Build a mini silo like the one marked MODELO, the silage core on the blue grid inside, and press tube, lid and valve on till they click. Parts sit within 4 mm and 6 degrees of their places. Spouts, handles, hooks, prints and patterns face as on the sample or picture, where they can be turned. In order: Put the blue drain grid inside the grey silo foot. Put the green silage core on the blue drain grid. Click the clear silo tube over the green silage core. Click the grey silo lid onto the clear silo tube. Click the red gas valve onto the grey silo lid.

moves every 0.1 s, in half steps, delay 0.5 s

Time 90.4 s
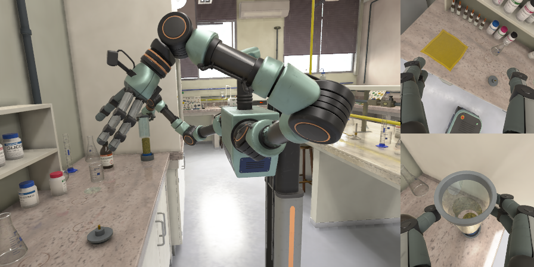C511 R403550667455557569584500554066t500456645i512540646m488540646e486572616 L449517375433573486458479588126t500575645i512426647m488426647e556514369

R508514497498500497500
R509530499
R506546498
R504564499
R503576500
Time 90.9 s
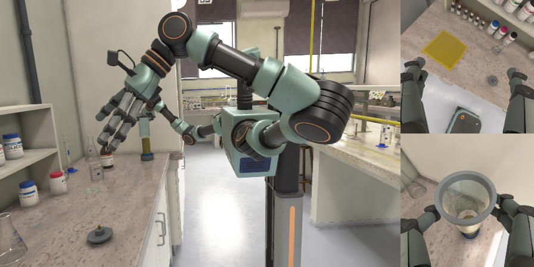C511 R403551667456557570584500553066t500456645i512540646m488540646e486572615 L449517375433573486458479588126t500575645i512426647m488426647e556514369

R503578500
R503572500497500500500
R503554500
R503540500
R503528498
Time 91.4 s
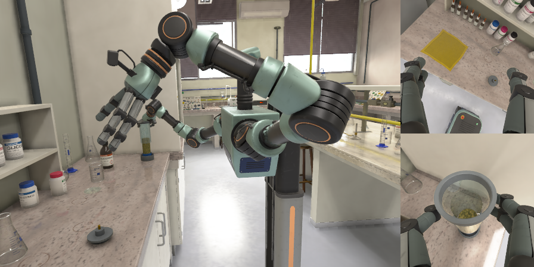C511 R404568667457558569585499553066t500456645i512540646m488540646e493578618 L449517375433573486458479588126t500575645i512426647m488426647e556514369

R503522498
R502522499
R503520500
R503518500
R503514500
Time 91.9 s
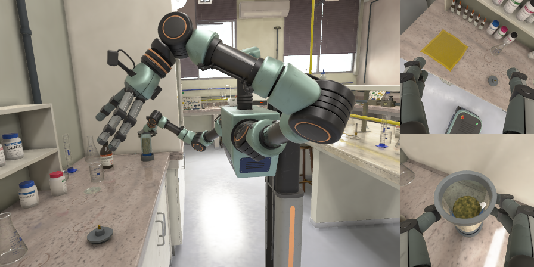C511 R404580667457559569585500553066t500456645i512540646m488540646e499583619 L449517375433573486458479588126t500575645i512426647m488426647e556514369

R502508499
hold
hold
hold
R503510500
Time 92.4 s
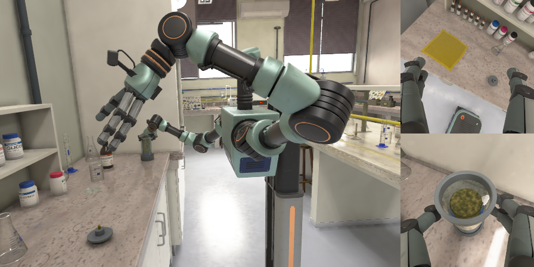C511 R404586667457559569585500553066t500456645i512540646m488540646e501585619 L449517375433573486458479588126t500575645i512426647m488426647e556514369

R503522500
R503534500
R501546502
R500550503
R501552502
R501554502494500495500
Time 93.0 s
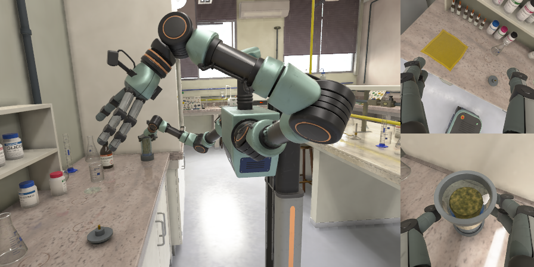C511 R404586667456558569585500553066t500456645i512540646m488540646e501586619 L449517375433573486458479588126t500575645i512426647m488426647e556514369

R501550502
R500536503
R500520503
R500508500
R500498500
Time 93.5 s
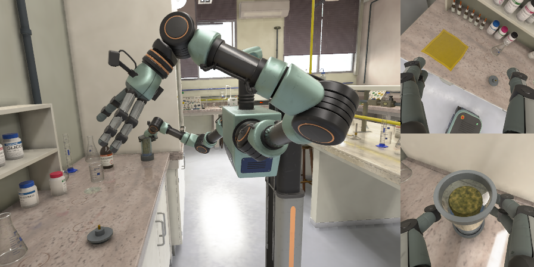C511 R404587667455555570584500554066t500456645i512540646m488540646e502587619 L450517374433573486458478588126t500575645i512426647m488426647e555514369

R501492502
R503490500
hold
hold
hold
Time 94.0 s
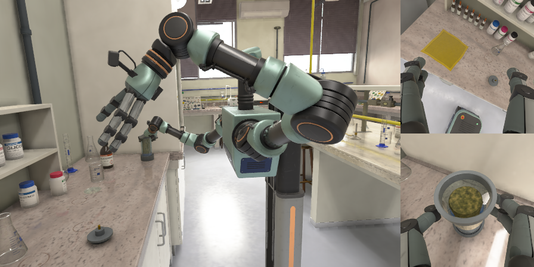C511 R404586667457558569584500554066t500456645i512540646m488540646e501586619 L449517375433573486458479588126t500575645i512426647m488426647e556514369

hold
R503494498t500521497i500482498m500482498
R503498498t500501500i500499500m500500501
Rt500498500i500501500m500501500
Rt500498500i500502500m500502500
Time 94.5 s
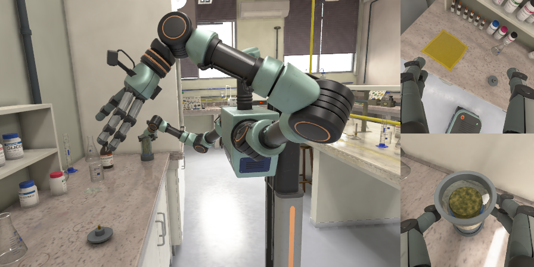C511 R404586667457559569584500554066t500456645i512540646m488540646e501585619 L449517375433573486458479588126t500575645i512426647m488426647e556514369

Rt500497500i500503500m500503499
Rt500493500i500508500m500509500
Rt500491500i500511500m500511500
Rt500495500i500508500m500508500
hold
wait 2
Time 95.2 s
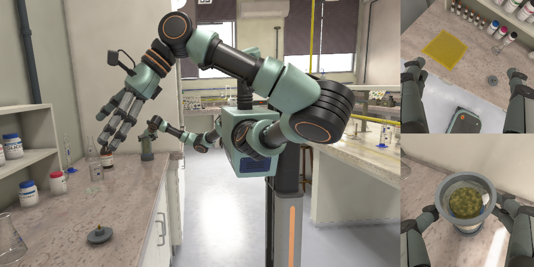C511 R404586667457558569584500554077t500451645i512545647m488545647e501586619 L449517375433573486458479588126t500575645i512426647m488426647e556514369

hold
R507494490
R517488475
R530478456
R536474437500496500500t500507500i500496500m500496500
R523482416502488499500t500514500i500489500m500488500
R505494405503478498500i500489500m500488500
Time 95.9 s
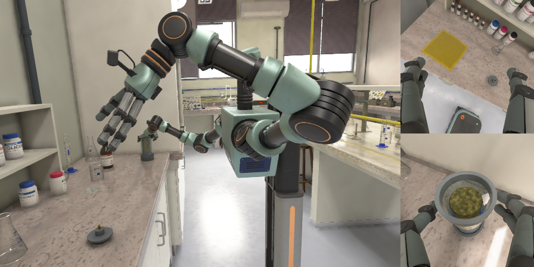C511 R404586666457558569584500554090t500446645i512553647m488553647e501586619 L449517375433573486458479588126t500575645i512426647m488426647e556514369

R486504402502468496500t500507500i500488500m500488500
R475508404504464495500t500503500i500488500m500488500
R471510402505462496500t500502500i500488500m500489500
R474512403503464498500t500509500i500495500m500495500
R473512401503464498500t500506500m500499500
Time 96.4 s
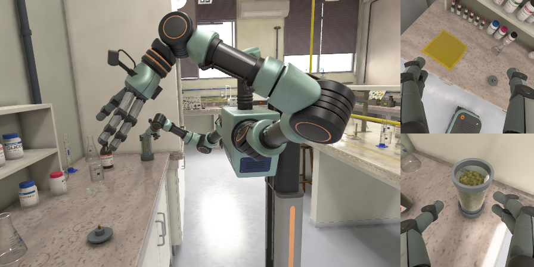C511 R410581647451557565579498561070t500457645i512545647m488544647e505589619 L450517375433573486458479588126t500575645i512426647m488426647e556514369

R472510404503464498500t500510499i500492499m500492499
R472510407505462496500t500503500i500497500m500497500
R471510405505462496500t500509499i500492499m500493499
R471512402503462498500t500500501i500501500m500501500
R472510404503464498500
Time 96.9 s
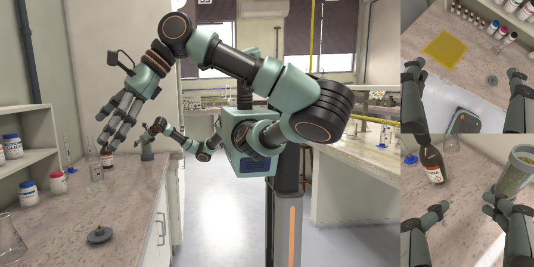C511 R401585618432557546552493585049t500466645i512532647m488532647e502599607 L449517375433573486458479588126t500575645i512426647m488426647e556514369

R472510407503464498500
R471512405505462496500t500499500
R471512405505462496500
R471510405502462496500
R471510405502462496500
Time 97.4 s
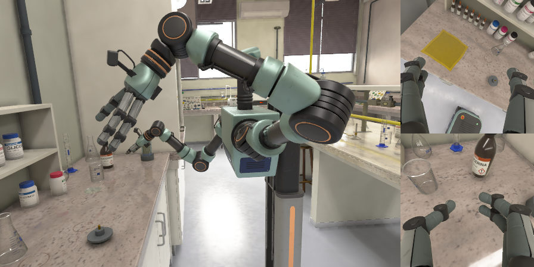C511 R393588594423558526523488597040t500471646i512528646m488528646e497607589 L449517375433573486458479588126t500575645i512426647m488426647e556514369

R471510405503462498500
R472510407503464498500
R471510405503464498500
R472510414503466498500
R475508422503468498500
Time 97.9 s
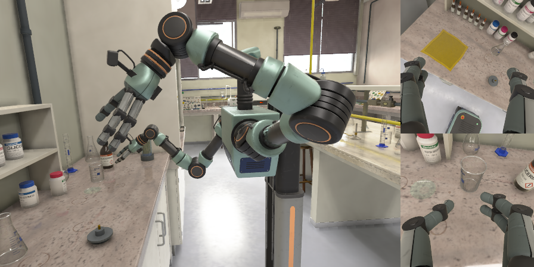C511 R385592566421561500487484598042t500470646i512529646m488529646e491608571 L449517375433573486458479588126t500575645i512426647m488426647e556514369

R484506445503478498500
R491502467502486499500
R498500487
R500498497
hold
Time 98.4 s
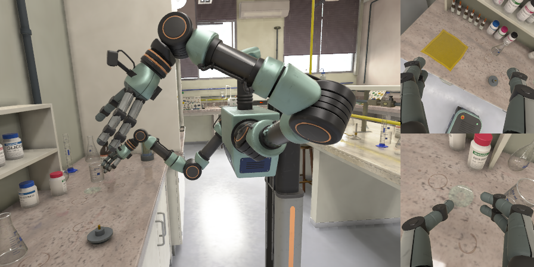C511 R376595540427563476455481587042t500470646i512529646m488529646e484604557 L449517374433573486458479588126t500575645i512426647m488426647e556514369

hold
hold
hold
R504498505
R502498506
hold
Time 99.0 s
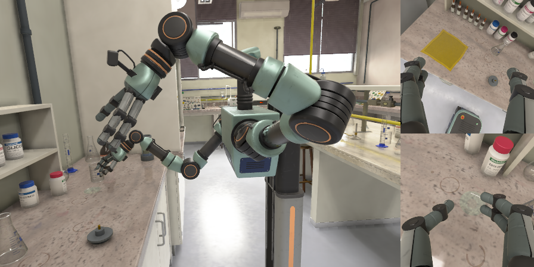C511 R375595536428564473451481585042t500470646i512529646m488529646e483603554 L449517375433573486458479588126t500575645i512426647m488426647e556514369

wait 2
B499500503
B495500513
R504498502 B489500527
B483500541
B479500553
B476499562
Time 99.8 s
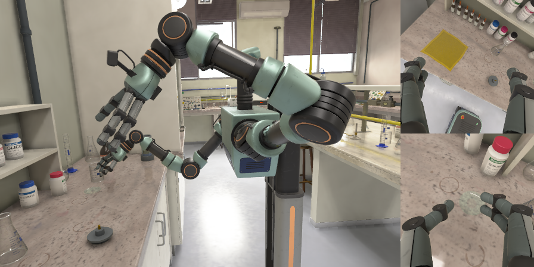C511 R375595536428564473451481585042t500470646i512529646m488529646e483603555 L450517374433573486458479588126t500575645i512426647m488426647e556514369

B473499569
B471499573
B471499575
B472499573
B474499566
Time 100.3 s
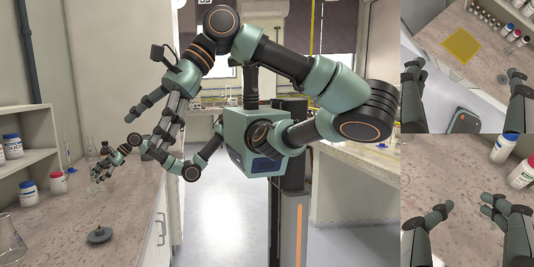C511 R381595507433564462438481576042t500470646i512529646m488529646e485603543 L481517359436573475444479580126t500575645i512426647m488426647e587514371

B477499559
B481499550
B486500536
B491500523
hold
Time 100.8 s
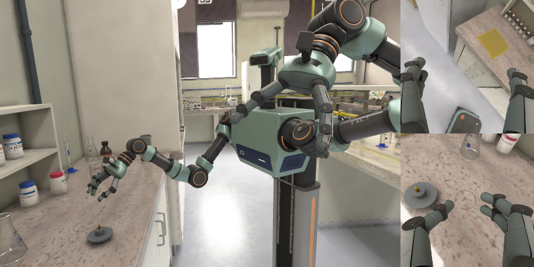C511 R404595458447564444419481555042t500470646i512529646m488529646e491603524 L542517346446573458424478561126t500575645i512426647m488426647e635514386

hold
hold
hold
hold
hold
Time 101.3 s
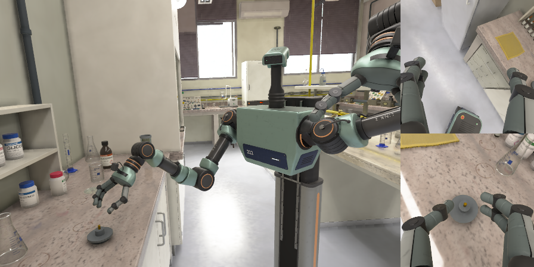C511 R414595444453564439414481547042t500470646i512529646m488529646e496603516 L563517346450573453418478553126t500575645i512426647m488426647e655514397

hold
hold
hold
hold
R501504502
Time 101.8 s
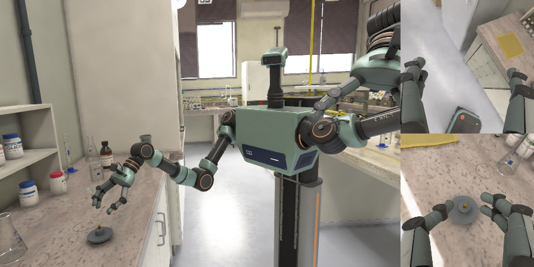C511 R413595445453564439414481547042t500470646i512529646m488529646e495603516 L562517345450573453418479553126t500575645i512426647m488426647e655514396

R501512502
R500524503
R498530501
R498528501
R500518503
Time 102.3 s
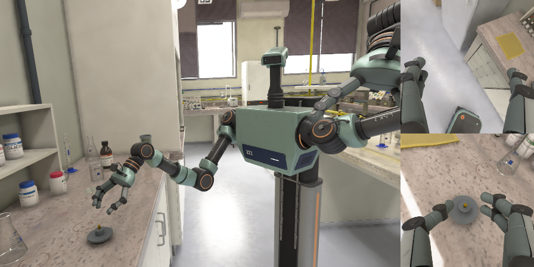C511 R413596444453564439414481547042t500470646i512529646m488529646e496603517 L561517345450573453418479553126t500575645i512426647m488426647e655514396

R500506503
hold
hold
hold
R496506498
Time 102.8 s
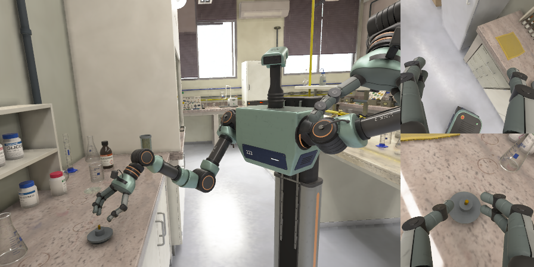C511 R413603444453564439414481547042t500470646i512529646m488529646e498605518 L561517345450573453418479553126t500575645i512426647m488426647e655514396

R493516493t500501500
R489528485498498501500t500505499i500497500m500497500
R487536482t500504500
R489534488t500511500i500489500m500489500
R494524495t500507498i500494499m500495499
R500512500t500520492i500484495m500485495
Rt500499500i500496500m500501500
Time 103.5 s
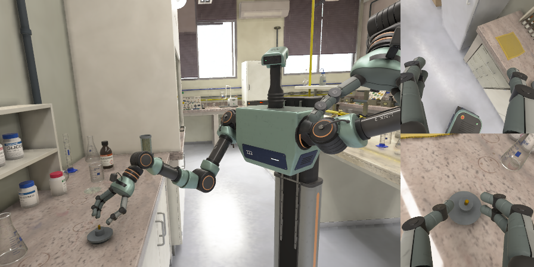C511 R411607442453563439414481547040t500471645i512529646m488528646e498605518 L561517345450573453418479553126t500575645i512426647m488426647e655514396

Rt500509498i500494499m500491498
Rt500521491i500488495m500479493
R500500503t500532482i500478489m500470487
Rt500529483i500483491
Rt500528485i500487495m500468487
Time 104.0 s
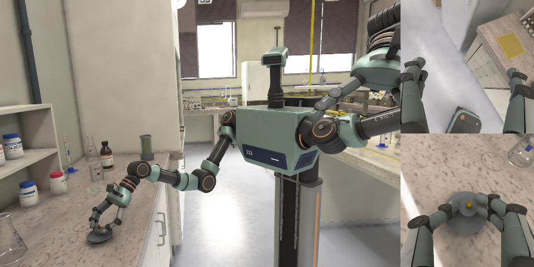C511 R410612440453563438414481546020t500481643i512515644m488523646e498605517 L562517345450573453418479553126t500575645i512426647m488426647e655514396

Rt500526487i500489496m500469488
R500498503t500527485i500489495m500468487
R500490503t500529484i500487494m500467486
R501476504m500466485
R502452513500500500500t500524487i500492496m500469487
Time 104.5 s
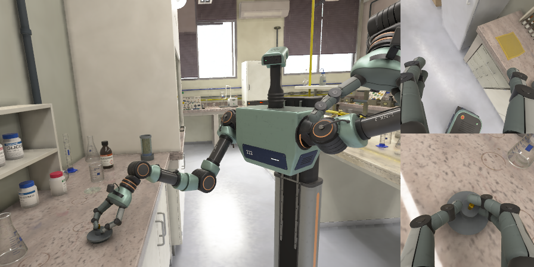C511 R410612440453563439414480546014t500485643i512508642m488523646e498605517 L561517345450573453418479553126t500575645i512426647m488426647e655514396

R503432525502502499500t500518491i500499499m500472489
R505420538504502499500t500520490i500498498m500471488
R507412547506502498500t500524488i500494497m500468487
R508412551506504498500t500527485i500490495m500465484
R508412551506504498500t500528484i500489495m500464483
